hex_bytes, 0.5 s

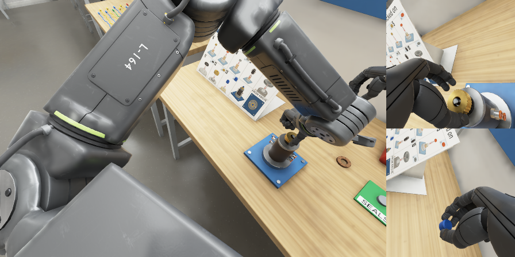R 426 306 326, 0 100 0, 13 0 99, 10, tips 11 30 104, 21 53 105, 4 52 105, -9 36 46, -19 35 42. L 279 391 269, -1 100 1, -27 0 -96, 46, tips 13 -9 105, 20 -68 106, 5 -68 105, -9 -34 55, -18 -32 50. Base. Camera 527, 0 80 60, 100 0 0

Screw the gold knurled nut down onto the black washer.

80C8077FF800800800FFF80C7FC80380080080080080080080080080080080080085C64D80E8008008007C880A7D97FD800800800800800800800800800800800800800800800
